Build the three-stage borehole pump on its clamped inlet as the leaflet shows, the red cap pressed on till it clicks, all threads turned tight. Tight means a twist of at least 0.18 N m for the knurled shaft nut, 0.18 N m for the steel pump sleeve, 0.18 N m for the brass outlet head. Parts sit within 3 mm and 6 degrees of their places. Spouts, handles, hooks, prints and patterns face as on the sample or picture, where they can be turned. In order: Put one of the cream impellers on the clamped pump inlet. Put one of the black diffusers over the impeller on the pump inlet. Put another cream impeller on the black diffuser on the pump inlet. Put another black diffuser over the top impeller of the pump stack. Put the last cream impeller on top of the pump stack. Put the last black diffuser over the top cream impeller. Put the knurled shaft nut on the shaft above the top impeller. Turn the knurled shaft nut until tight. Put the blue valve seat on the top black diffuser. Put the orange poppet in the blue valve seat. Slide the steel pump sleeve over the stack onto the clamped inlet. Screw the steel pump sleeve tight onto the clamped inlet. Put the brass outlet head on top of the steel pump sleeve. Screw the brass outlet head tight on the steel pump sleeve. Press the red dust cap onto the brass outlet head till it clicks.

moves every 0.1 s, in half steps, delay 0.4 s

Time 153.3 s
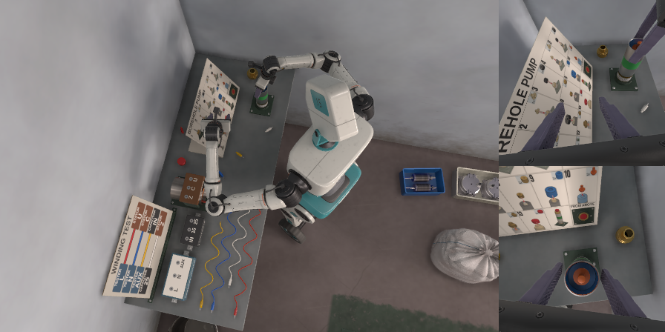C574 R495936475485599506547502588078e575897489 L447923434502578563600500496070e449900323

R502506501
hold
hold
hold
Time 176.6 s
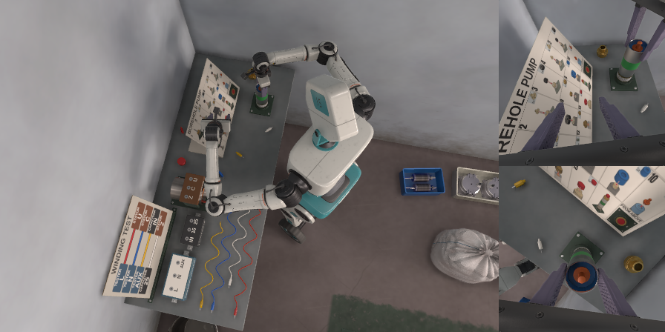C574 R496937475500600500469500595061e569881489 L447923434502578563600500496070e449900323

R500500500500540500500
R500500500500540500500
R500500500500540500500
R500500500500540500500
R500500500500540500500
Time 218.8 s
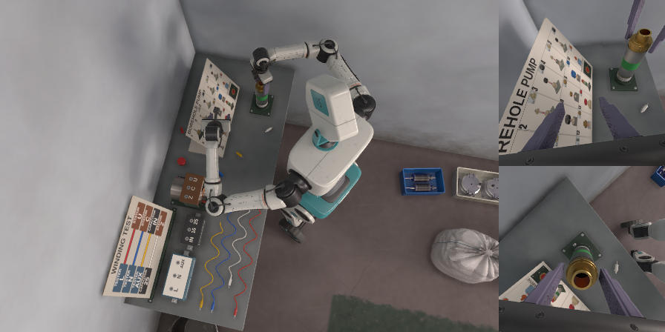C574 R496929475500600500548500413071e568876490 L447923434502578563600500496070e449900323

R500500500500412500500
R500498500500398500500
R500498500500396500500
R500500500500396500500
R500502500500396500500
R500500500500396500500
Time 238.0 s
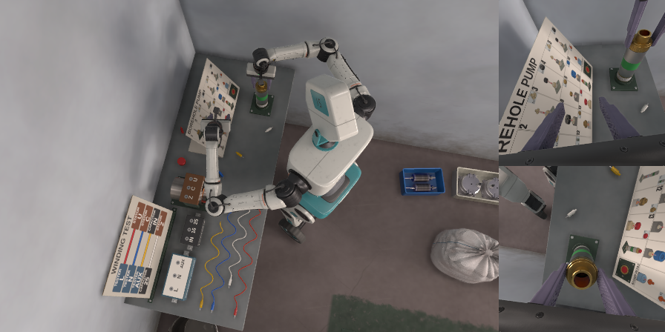C574 R496929475500600500402500519060e568875490 L447923434502578563600500496070e449900323

R500500500500516500500
R500500500500534500500
R500500500500540500500
R500500500500540500500
R500500500500540500500
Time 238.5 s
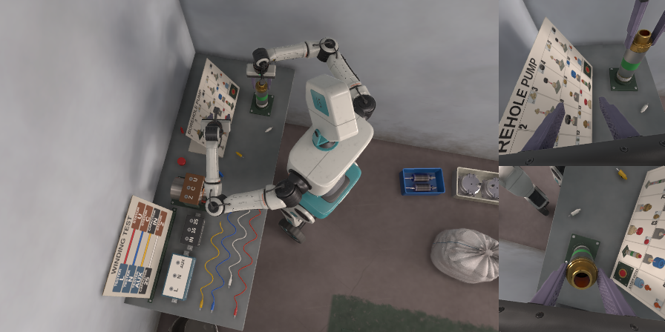C574 R496929475500600500400500508060e568875490 L447923434502578563600500496070e449900323

R500500500500540500500
R500500500500540500500
R500500500500538500500
R500500500500524500500
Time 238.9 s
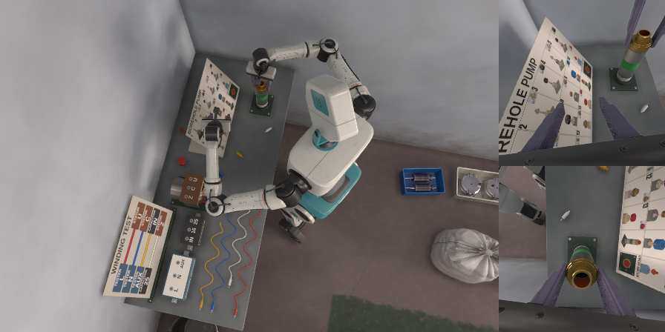C574 R496929475500600500406500535060e568875490 L447923434502578563600500496070e449900323

hold
hold
R500500500500500500517
hold
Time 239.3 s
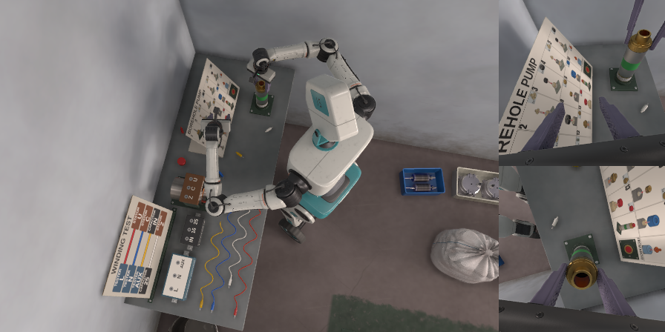C574 R496929475500600500421500562060e568875490 L447923434502578563600500496070e449900323

R500498500
hold
hold
hold
hold
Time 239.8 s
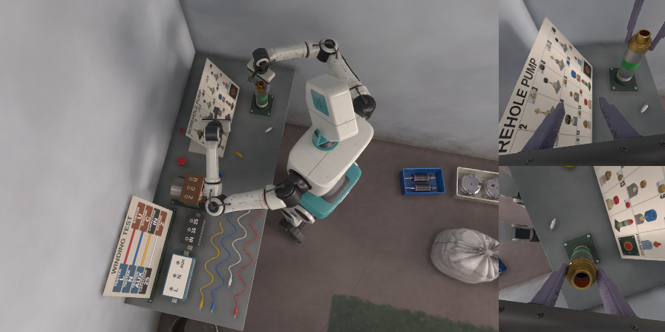C574 R496929475500600500424500564064e568875490 L447923434502578563600500496070e449900323

hold
R500500500500500500479
hold
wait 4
R500500500500500500495
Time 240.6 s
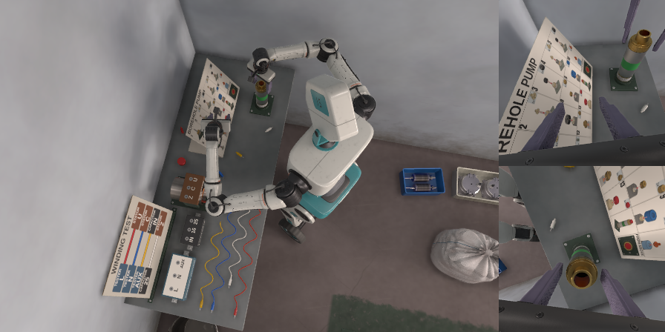C574 R496929475500600500423500564070e568875490 L447923434502578563600500496070e449900323

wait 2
R500500500500502500500
R500500500500508500500
R500500500500524500500
R500500500500538500500
R500500500500544500500
R500500500500546500500
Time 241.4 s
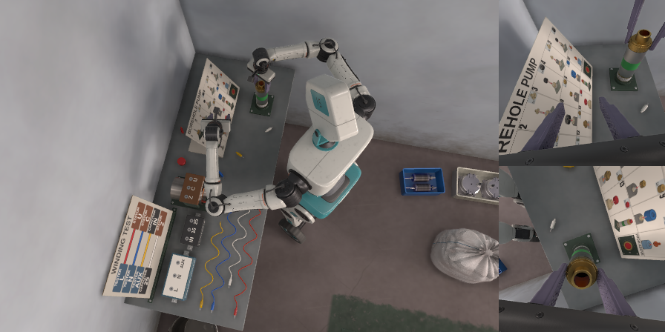C574 R496929475500600500424500565060e568875490 L447923434502578563600500496070e449900323

R500500500500548500500
R500500500500548500500
R500500500500546500500
R500500500500546500500
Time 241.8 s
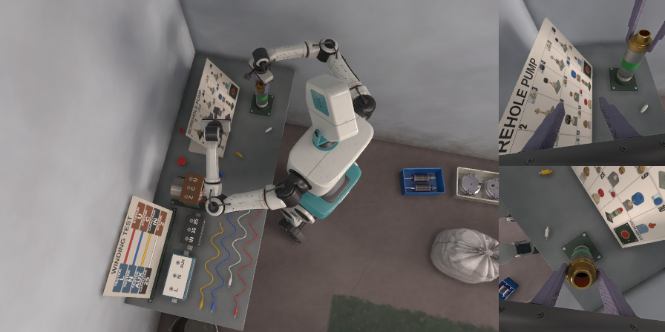C574 R496929475500600500446500584060e568875490 L447923434502578563600500496070e449900323

R500500500500546500500
R500500500500546500500
R500500500500546500500
R500500500500546500500
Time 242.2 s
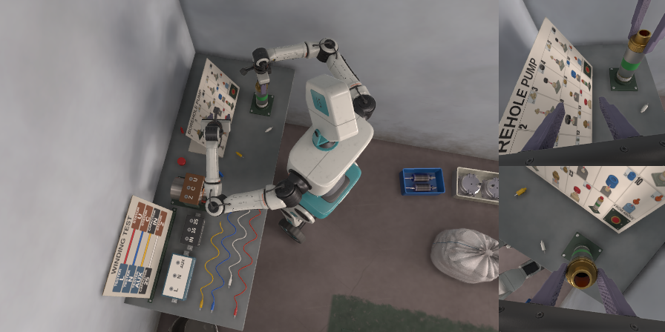C574 R496929475500600500480500598060e568875490 L447923434502578563600500496070e449900323

R500500500500546500500
R500500500500546500500
R500500500500546500500
R500500500500546500500
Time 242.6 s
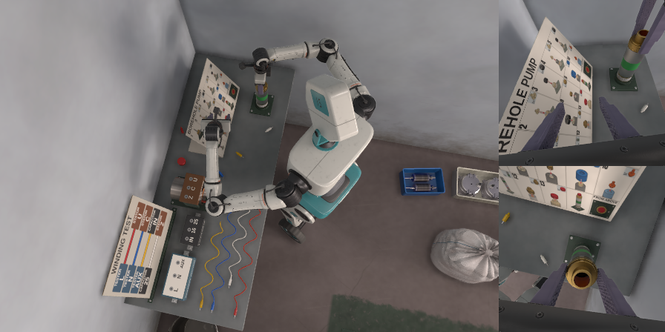C574 R496929475500600500515500599060e568876490 L447923434502578563600500496070e449900323

R500500500500546500500
R500500500500546500500
R500500500500546500500
R500500500500546500500
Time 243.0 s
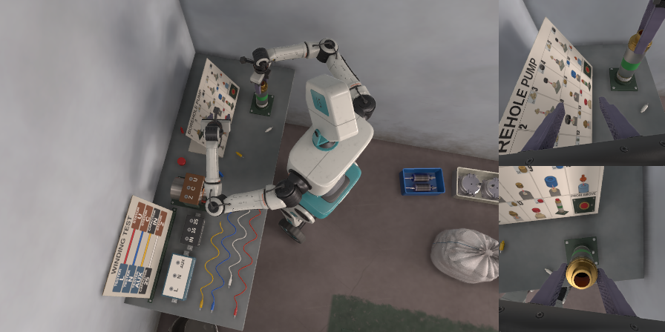C574 R496929475500600500549500587060e568876490 L447923434502578563600500496070e449900323

R500500500500546500500
R500500500500546500500
R500500500500546500500
R500500500500546500500
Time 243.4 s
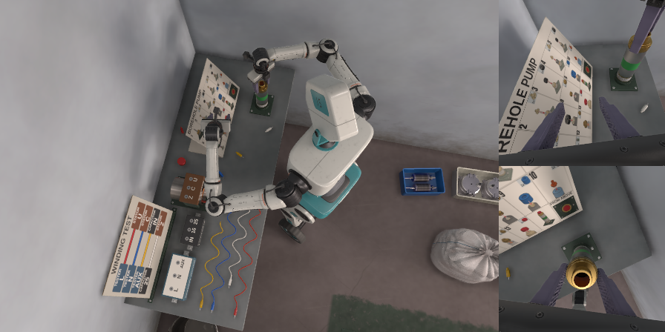C574 R496929475500600500576500565060e568876489 L447923434502578563600500496070e449900323

R500500500500546500500
R500500500500546500500
R500500500500546500500
R500500500500548500500
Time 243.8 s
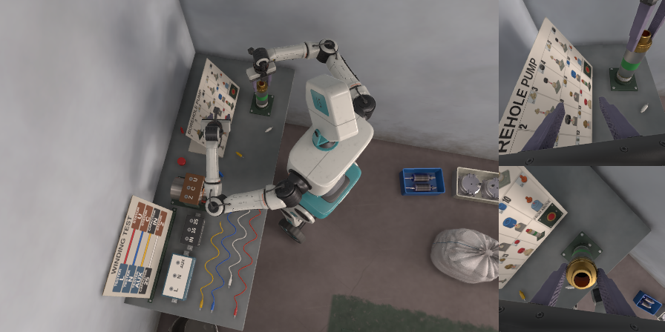C574 R496929475500600500594500534060e568877489 L447923434502578563600500496070e449900323

R500500500500548500500
R500500500500546500500
R500500500500546500500
R500500500500546500500
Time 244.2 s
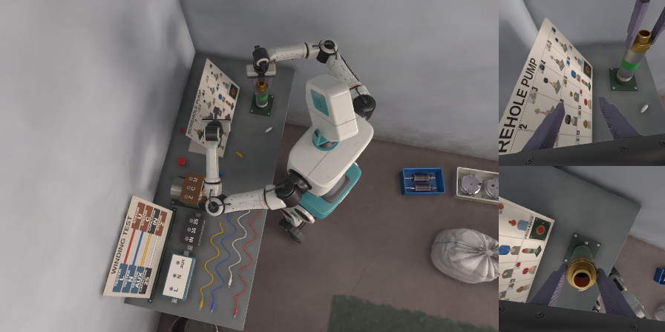C574 R496929475500600500600500499060e568877489 L447923434502578563600500496070e449900323

R500500500500546500500
R500500500500546500500
R500500500500546500500
R500498500500542500500
